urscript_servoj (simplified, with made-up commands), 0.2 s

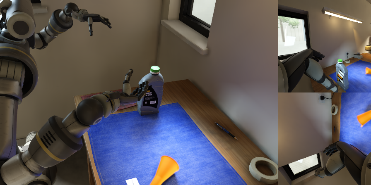R joints 6 57 46 123 -76 41 -58, 573 -374 387, 56 68 48, 72 -10 -69, 56, tips 13 7 105, 18 75 106, 3 75 105, -10 77 102, -23 78 90. L joints 52 58 3 129 87 -57 39, 575 185 357, 18 -75 -64, -88 17 -45, 81, tips 13 10 103, 18 -89 104, 3 -89 105, -11 -90 102, -24 -88 86. Torso joints 163. Camera 317 -1032 787, 31 78 -54, 94 -34 5
right: servoj([0.1010, 0.9997, 0.8092, 2.1470, -1.3294, 0.7148, -1.0078])
right: rq_move(79)
right: set_thumb([0.013, 0.007, 0.105])
right: set_index([0.018, 0.075, 0.106])
right: set_middle([0.003, 0.075, 0.105])
right: set_ring([-0.010, 0.077, 0.102])
right: set_little([-0.023, 0.078, 0.090])
left: servoj([0.8992, 1.0070, 0.0600, 2.2575, 1.5199, -0.9934, 0.6778])
left: rq_move(0)
left: set_thumb([0.013, 0.010, 0.103])
left: set_index([0.018, -0.089, 0.104])
left: set_middle([0.003, -0.089, 0.105])
left: set_ring([-0.011, -0.090, 0.102])
left: set_little([-0.024, -0.088, 0.086])
set_torso([0.163])

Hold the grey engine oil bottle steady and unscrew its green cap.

right: servoj([0.1895, 1.0511, 0.5985, 2.0916, -1.2599, 0.5566, -0.8490])
right: rq_move(60)
right: set_thumb([0.013, 0.002, 0.105])
right: set_index([0.018, 0.077, 0.106])
right: set_middle([0.003, 0.076, 0.105])
right: set_little([-0.023, 0.077, 0.091])
left: servoj([0.9597, 0.9839, -0.0374, 2.2577, 1.4555, -0.9838, 0.5933])
